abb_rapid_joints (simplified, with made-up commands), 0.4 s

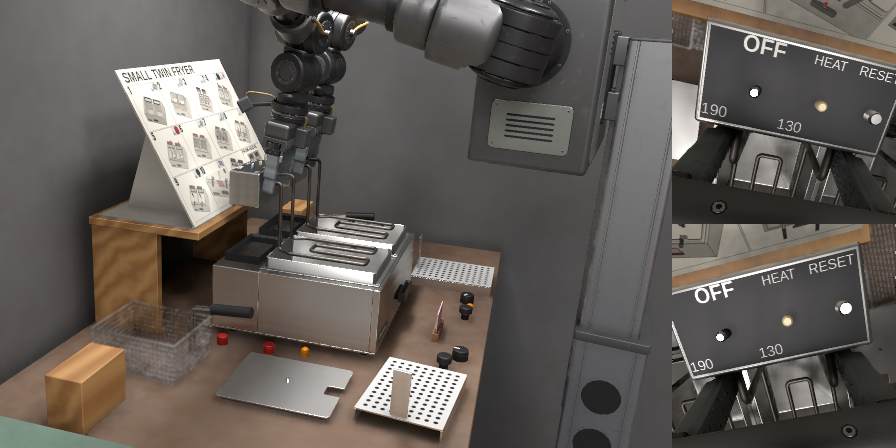R joints 103 12 -112 100 -67 1 -11, 536 -89 1064, 14 2 -99, 15 -99 0, 76. L joints 104 9 -114 105 -68 0 13, 511 84 1063, 14 2 -99, 15 -99 0, 76. Torso joints 868. Base. Camera -103 1234 1378, 37 -88 -29, -91 -41 6
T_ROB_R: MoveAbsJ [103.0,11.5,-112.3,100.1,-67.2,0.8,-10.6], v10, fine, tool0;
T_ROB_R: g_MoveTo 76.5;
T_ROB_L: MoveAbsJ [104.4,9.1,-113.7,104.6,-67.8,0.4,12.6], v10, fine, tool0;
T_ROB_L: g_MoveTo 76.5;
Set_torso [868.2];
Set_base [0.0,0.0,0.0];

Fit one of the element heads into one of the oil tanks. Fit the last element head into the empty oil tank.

T_ROB_R: MoveAbsJ [97.3,10.8,-114.9,98.2,-64.3,-5.2,-11.3], v150, fine, tool0;
T_ROB_R: g_MoveTo 66.7;
T_ROB_L: MoveAbsJ [98.4,8.0,-116.4,102.1,-65.5,-5.7,11.3], v150, fine, tool0;
T_ROB_L: g_MoveTo 66.5;
Set_base [-0.1,0.0,0.0];
